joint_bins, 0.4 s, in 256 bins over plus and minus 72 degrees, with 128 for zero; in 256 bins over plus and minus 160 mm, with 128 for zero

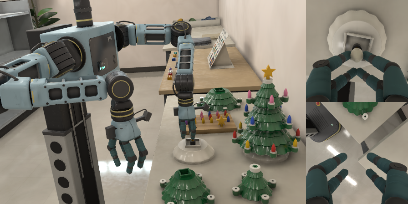R joints 116 96 -123 129 -96 86 -116, 343 -367 970, 0 0 -100, 87 -50 0, 36, tips 19 -26 131, 19 26 131, -19 26 131, -19 -26 131. L joints 89 24 -118 103 -98 62 13, 402 65 848, 0 0 -100, 38 -93 0, 16, tips 18 16 130, 19 -16 131, -19 -6 127, -19 5 127. Torso joints 743. Base. Camera 687 -1044 1406, -33 88 -33, 94 32 -9

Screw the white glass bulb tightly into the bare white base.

128 128 129 128 129 129 128 83 128 128 128 128 128 128 128 128 128 128 128 128 133 130 123 129 131 125 43 2 128 128 128 128 128 128 128 128 128 128 128 128 126 128 128 128
